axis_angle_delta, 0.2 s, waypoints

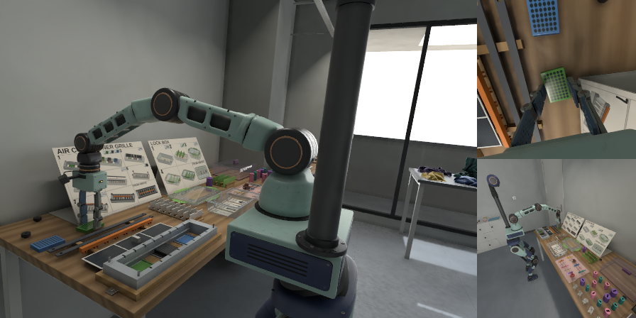R 705 53 791, 0 0 -100, 99 14 0, 49. Base. Camera -138 610 1211, 44 -88 -17, -88 -46 8

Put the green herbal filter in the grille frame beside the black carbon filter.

position: -0.2 0.0 2.9; rotation: 0.00 0.00 1.00 0.5; gripper: 3.9
base: 0.0 0.0 0.0
